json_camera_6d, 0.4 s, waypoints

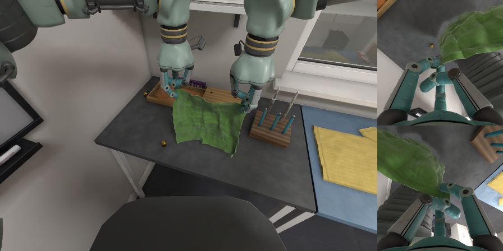R 143 -52 453, 0 68 74, 94 24 -23, 14, tips 0 28 101, 8 3 145, -8 3 146. L -32 -97 494, 0 68 74, 95 24 -22, 14, tips 0 -28 103, 8 -3 146, -8 -3 146. Base. Head -1 47. Camera 565, 0 -68 -74
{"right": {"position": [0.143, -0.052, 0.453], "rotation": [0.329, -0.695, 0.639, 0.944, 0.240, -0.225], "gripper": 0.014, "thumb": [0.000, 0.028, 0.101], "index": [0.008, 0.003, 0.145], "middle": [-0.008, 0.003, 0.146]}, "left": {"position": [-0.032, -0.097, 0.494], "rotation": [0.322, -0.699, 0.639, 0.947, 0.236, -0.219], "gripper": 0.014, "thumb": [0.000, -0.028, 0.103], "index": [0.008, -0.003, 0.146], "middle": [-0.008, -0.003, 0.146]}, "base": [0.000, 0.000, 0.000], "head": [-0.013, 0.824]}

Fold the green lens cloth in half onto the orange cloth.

{"right": {"position": [0.133, -0.015, 0.441], "rotation": [0.329, -0.695, 0.640, 0.944, 0.240, -0.224], "gripper": 0.000, "thumb": [0.000, 0.028, 0.102], "index": [0.004, 0.002, 0.144], "middle": [-0.004, 0.003, 0.144]}, "left": {"position": [-0.046, -0.061, 0.483], "rotation": [0.322, -0.698, 0.640, 0.947, 0.235, -0.220], "gripper": 0.000, "thumb": [0.000, -0.028, 0.101], "index": [0.003, -0.003, 0.144], "middle": [-0.003, -0.002, 0.144]}, "base": [0.000, 0.000, 0.000], "head": [-0.013, 0.824]}
